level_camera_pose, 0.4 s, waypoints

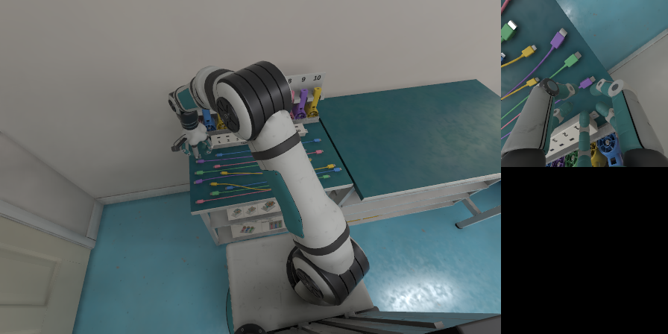R -212 681 542, 1 100 -1, -14 1 99, 41, tips 0 -29 146, 27 -9 147, 17 22 146, -17 23 146, -27 -9 146. Base. Head -10 56. Camera 756, 0 83 56, 100 0 0
R447670386501600499486501599041t500500500i500500500m500500500r500500500l500500500 B500500500 E500500

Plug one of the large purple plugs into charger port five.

R445686385500600500487500599041t500500501
